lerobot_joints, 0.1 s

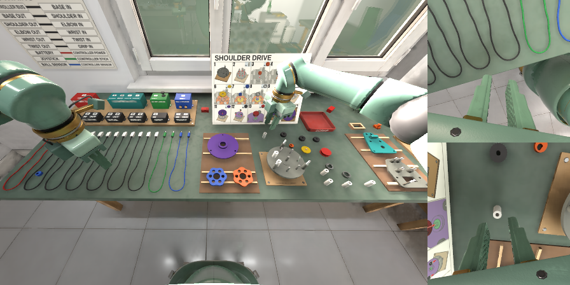R joints 102 32 -93 68 -122 102 75, 642 -233 85, -2 0 -100, -94 -34 2, 26. L joints 106 73 -86 130 -125 114 -11, 416 304 158, 0 1 -100, -52 -85 0, 20. Torso joints 189. Base. Head 0 51. Camera 213 1 494, 63 0 -78, 0 -100 0
{"right_j1.pos": 102.0, "right_j2.pos": 31.5, "right_j3.pos": -93.5, "right_j4.pos": 67.8, "right_j5.pos": -121.9, "right_j6.pos": 102.1, "right_j7.pos": 74.9, "right_grip.pos": 23, "left_j1.pos": 106.5, "left_j2.pos": 72.6, "left_j3.pos": -86.3, "left_j4.pos": 130.4, "left_j5.pos": -125.0, "left_j6.pos": 114.5, "left_j7.pos": -11.4, "left_grip.pos": 18, "t1.pos": 188.8, "forward.pos": 0.0, "left.pos": 0.0, "turn_left.pos": 0.0, "pan.pos": 0.0, "tilt.pos": 51.0}

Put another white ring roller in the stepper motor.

{"right_j1.pos": 100.0, "right_j2.pos": 30.1, "right_j3.pos": -93.1, "right_j4.pos": 65.4, "right_j5.pos": -122.3, "right_j6.pos": 99.6, "right_j7.pos": 75.1, "right_grip.pos": 23, "left_j1.pos": 106.4, "left_j2.pos": 72.6, "left_j3.pos": -86.3, "left_j4.pos": 130.4, "left_j5.pos": -124.9, "left_j6.pos": 114.4, "left_j7.pos": -11.4, "left_grip.pos": 18, "t1.pos": 188.8, "forward.pos": -0.1, "left.pos": 0.2, "turn_left.pos": 0.0, "pan.pos": 0.0, "tilt.pos": 51.0}
